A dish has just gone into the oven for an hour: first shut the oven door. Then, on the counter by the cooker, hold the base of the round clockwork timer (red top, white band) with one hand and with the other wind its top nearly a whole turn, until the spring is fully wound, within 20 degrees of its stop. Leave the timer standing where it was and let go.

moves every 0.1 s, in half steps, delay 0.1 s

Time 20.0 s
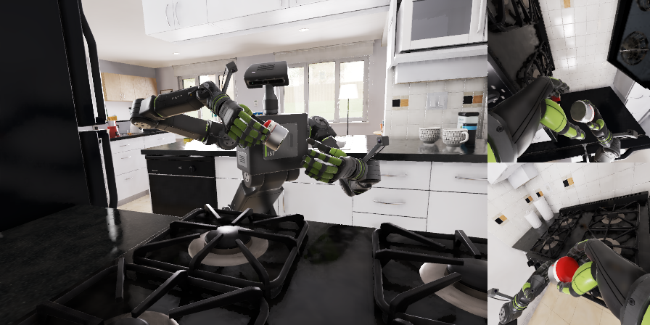C511 R509512429583554486480506402055t515513624i521582625m504582625r487574621l472578609e411501499 L542526427414450510521483596096t515511623i522398625m504395626r487399622l472398604e601576516

R405510484497512524500 L522510501
R405512486499512524500
R403512486501514526500
R403512486501514526500
R405514488501512526500
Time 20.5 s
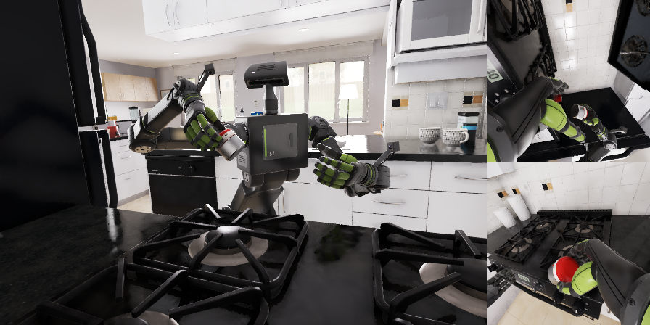C511 R479516423565572476466498406055t515512624i521582625m504582625r487574621l472578609e406527498 L547529427414450510521483596096t515512623i522395624m504393626r487393621l472396602e602576518

R405516490503512524500
R404516492503512524500e508548496
R402518492505510524500e506534500
R402518494507510524500e502528506
R402518496507510524500
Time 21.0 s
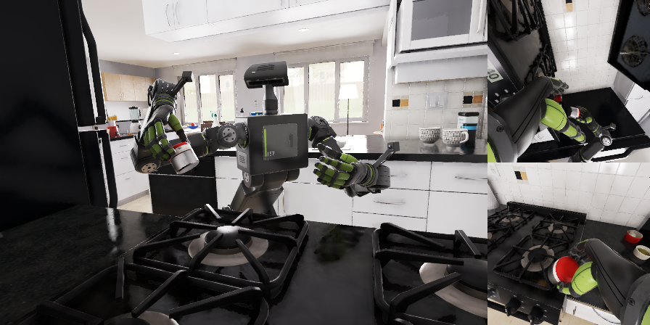C511 R452522420545585473458494409055t515512624i521582625m504582625r487574621l472578609e409540497 L547529427414450510521483596096t515512623i522395624m504393626r487393621l472396602e602576518

R404522498509508526500 L502498502
R404522502509508524500
R404524504511506524500
R404526506513504523500
R404526508513504523500
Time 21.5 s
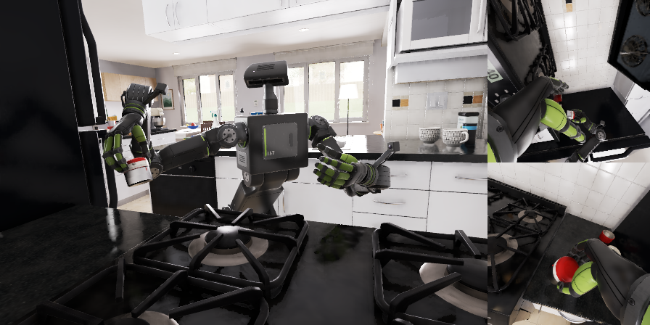C511 R424530420525595480454493411055t515512624i521582625m504582625r487574621l472578609e409545498 L547529427414450510521483596096t515512623i522395624m504393626r487393621l472396602e602576518

R406528512515502521500
R409530514517500521500
R411532514517498521500
R420536512515496519500
R434542509513496515500
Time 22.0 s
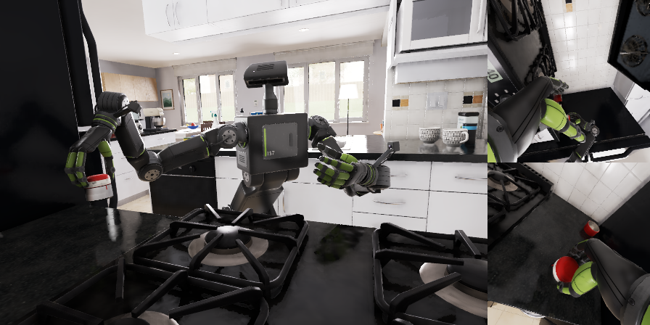C511 R398540423506600495455498410055t516512624i521582625m504582625r487574621l472578609e408547500 L547529427414450510521483596096t515512623i522395624m504393626r487393621l472396602e602576518

R460548508508498510500
R484548507
R498538504t501530494i500482498r500500501
R500524502500500502500
R502510502500500502500
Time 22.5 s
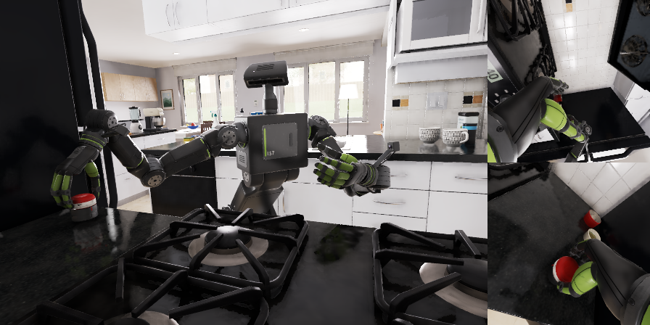C511 R390552424501600500457500410055t516512624i521582625m504582625r487574621l472578609e410553502 L547529427414450510521483596096t515512623i522395624m504393626r487393621l472396602e602576518

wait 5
L500496502
hold
L500498502
hold
hold
Rt501523496i499487498m500492498r500501500
Rt500508500i500495500m500497500r500501500
R500496502t500499500i500501500m500501500l500501500
